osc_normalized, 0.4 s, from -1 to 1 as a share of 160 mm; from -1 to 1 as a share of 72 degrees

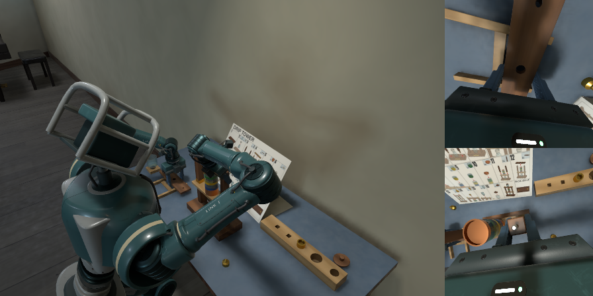R 429 -10 262, 49 1 -87, 2 -100 0, 26. L 413 386 23, 0 0 -100, 100 -1 0, 58. Base. Camera -98 -717 924, 51 69 -51, 80 -60 -3

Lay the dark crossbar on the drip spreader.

[-0.005, -0.003, -0.045, 0.000, 0.000, 0.000, 0.99, -0.002, -0.001, -0.001, 0.000, 0.001, 0.003, 0.13, 0.000, 0.000, 0.000]
